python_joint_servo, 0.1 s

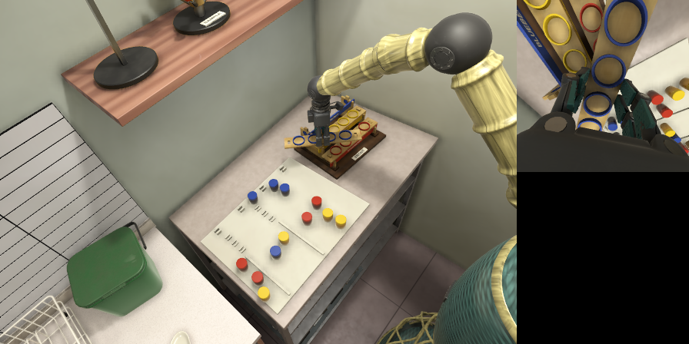R joints 141 2 -7 93 3 -49 130, 800 -303 185, -1 -1 -100, -66 75 0, 53. Torso joints 662. Base. Camera 274 438 1123, 51 -38 -77, -74 -65 -16
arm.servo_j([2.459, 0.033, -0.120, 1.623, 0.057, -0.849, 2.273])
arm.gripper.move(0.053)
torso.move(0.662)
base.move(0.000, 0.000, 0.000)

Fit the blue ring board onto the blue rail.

arm.servo_j([2.442, 0.102, -0.110, 1.553, -0.019, -0.893, 2.130])
arm.gripper.move(0.048)
torso.move(0.661)
